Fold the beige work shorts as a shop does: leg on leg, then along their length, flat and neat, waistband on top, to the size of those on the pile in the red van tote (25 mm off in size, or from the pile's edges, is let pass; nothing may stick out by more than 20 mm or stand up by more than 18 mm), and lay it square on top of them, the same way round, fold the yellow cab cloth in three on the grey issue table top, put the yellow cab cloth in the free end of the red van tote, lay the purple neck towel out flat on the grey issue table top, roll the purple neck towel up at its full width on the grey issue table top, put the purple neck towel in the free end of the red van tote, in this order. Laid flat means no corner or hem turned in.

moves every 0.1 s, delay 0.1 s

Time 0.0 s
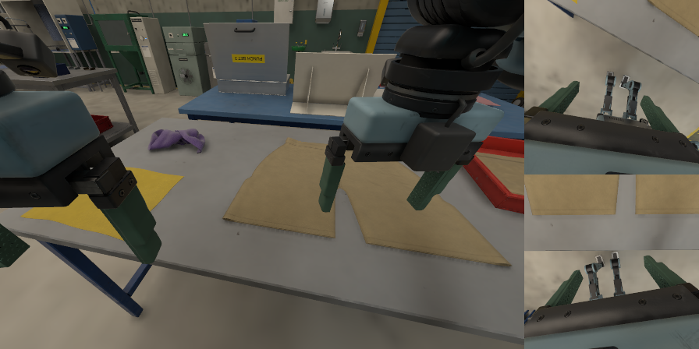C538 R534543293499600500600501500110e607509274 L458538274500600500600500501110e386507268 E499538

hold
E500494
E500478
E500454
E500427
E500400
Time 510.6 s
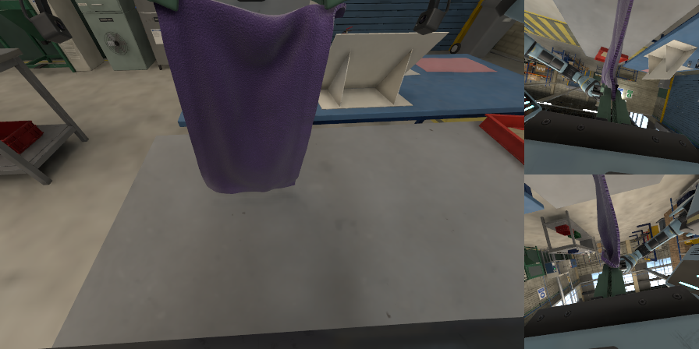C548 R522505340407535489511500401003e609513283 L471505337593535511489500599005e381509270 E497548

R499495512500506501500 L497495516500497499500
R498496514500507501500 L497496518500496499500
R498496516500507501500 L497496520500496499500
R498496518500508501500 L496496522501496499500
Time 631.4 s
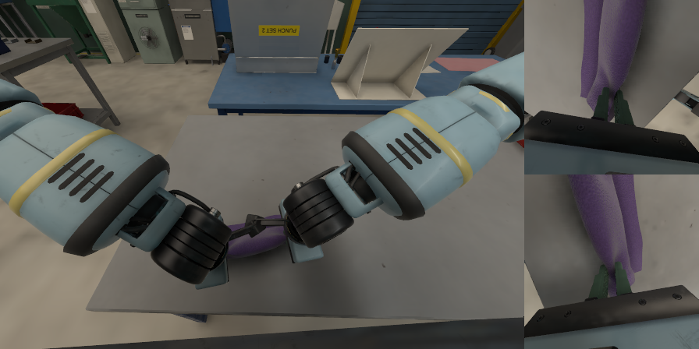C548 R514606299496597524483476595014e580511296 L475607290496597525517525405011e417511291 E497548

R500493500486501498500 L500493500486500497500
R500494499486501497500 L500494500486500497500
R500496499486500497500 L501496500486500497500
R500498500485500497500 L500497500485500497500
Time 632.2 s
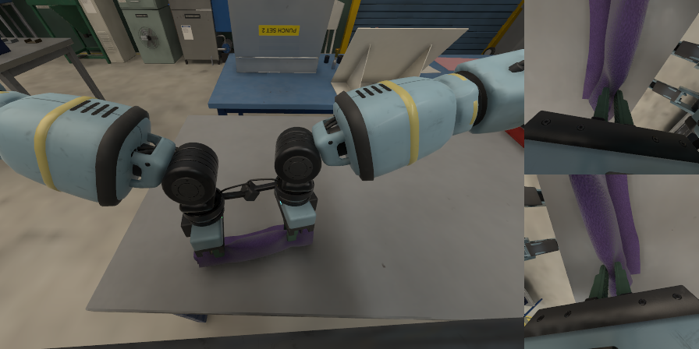C548 R514602298503598481483519597013e582516297 L475603290504598482517482403011e405517289 E497548

R500498500487500497500 L500499500487500498500
R500498501488500498500 L500499500488500498500
R500499500489500498500 L500499500489500498490
R500499500490500498500 L500499500490500498500
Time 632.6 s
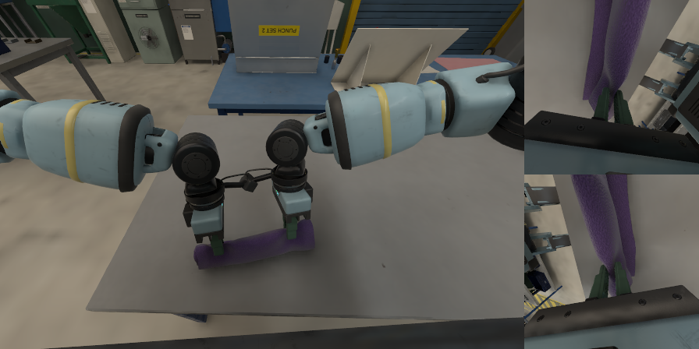C548 R514601298506593463484537591013e580522299 L475602290506593464516463408010e403523290 E497548

R500499500492500498500 L500499500491500498500
R500499500493500498500 L500499500493500499500
R500500500496500499500 L500499500496500499500
R500500500
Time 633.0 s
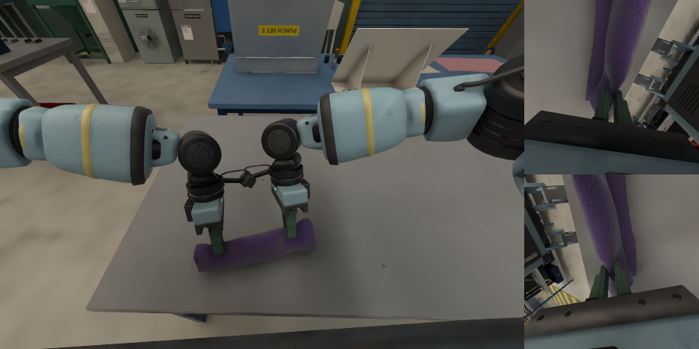C548 R514601298508588452485548586013e578526300 L475602290508588453515453413009e403527291 E497548

hold
hold
hold
R500501500499500500500 L500501500498500500500
R500502500497500499500 L500502499497500500500
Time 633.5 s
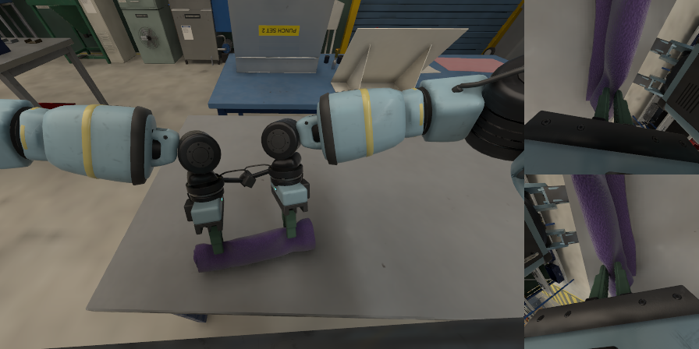C548 R514601298508588452485548586013e578526300 L475602290509588453515452413009e403528291 E497548

R500502500496500499500e496501501 L500503499496500499500
R500502500496500499500 L500503500495500499500
R500503500495500499500 L500503500494500499500
R500504500494500499500 L501503500494500499500
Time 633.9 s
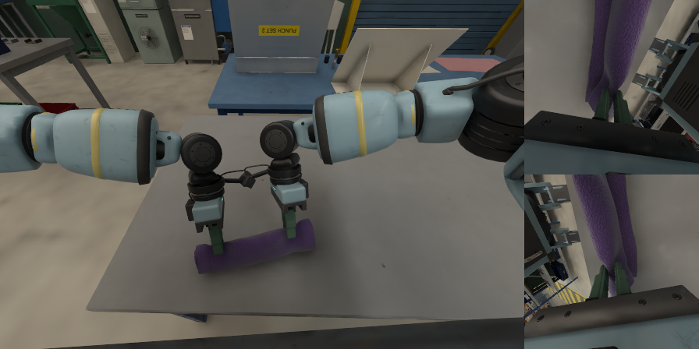C548 R514602298509585448485553583013e576527301 L475603290509585448515447417009e403530291 E497548

R500503500494500499500 L500503501494500499500e503506502
R500503501494500499500 L500503500494500499500
R500503501494500499500 L500503501494500499500
R499503501493500499500 L500503501493500499500
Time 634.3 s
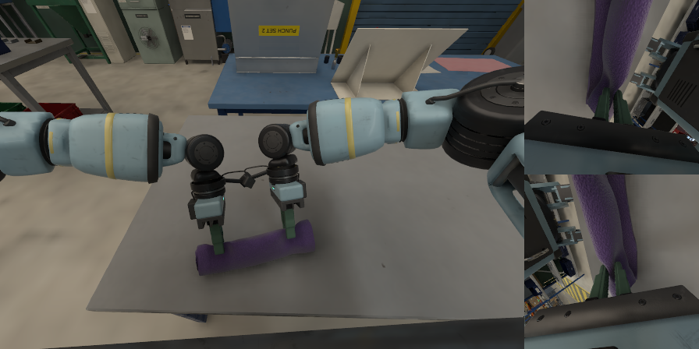C548 R514604299510579440486561578013e574531302 L475604290511580441514440421009e404533292 E497548

R499503502493500498500 L499503502493500499500
R499502503494500498500 L499503503493500498500
R500502503494500499500 L500503503493500498500
R500502504494500499500 L500502503493500499500
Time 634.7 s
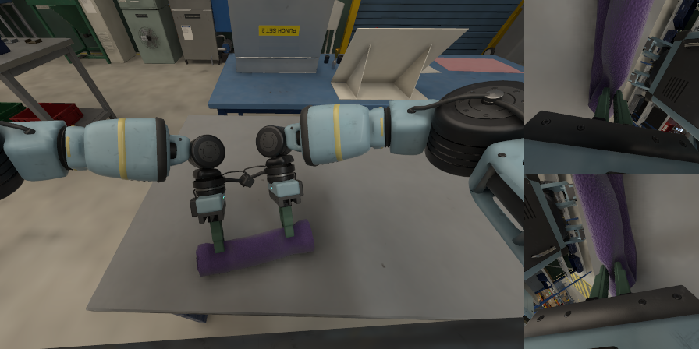C548 R514605300512573433487568572012e571536303 L475605291512573433512432428009e406537293 E497548

R499503505493500499500 L500502505493500499500
R498502506494500498500 L499502506493500499500
R499503507494500498500 L498503506494500499500
R499503507495500499500 L498503507495500499500e506504502
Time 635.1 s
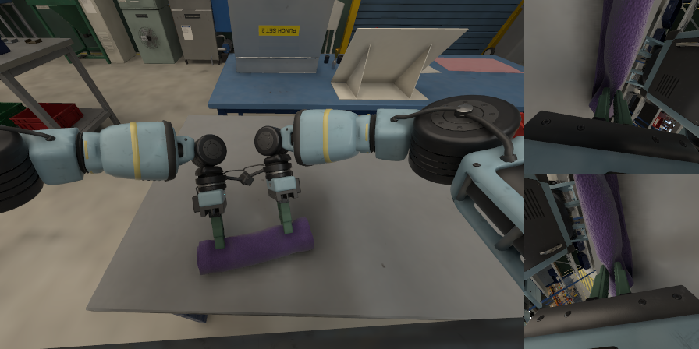C548 R514606302513566426488575565012e567540303 L475606293513566426512425435009e408542294 E497548

R498504509497500500500 L498503509
R498504510498500500500e487505500 L498504511498500500500
R498504511 L498505511
R497505512499500499500 L498505511499500500500
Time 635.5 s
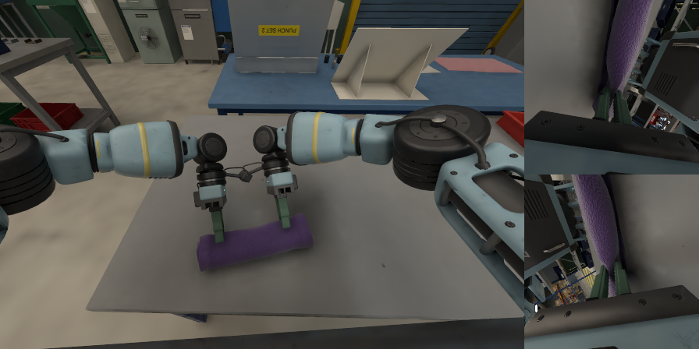C548 R513607306513562423489578561012e562544303 L474608297514563423511422438009e411544295 E497548

R498506511 L498505510
R498505509 L498505510
R498504509 L499505509
R498504508 L499505508
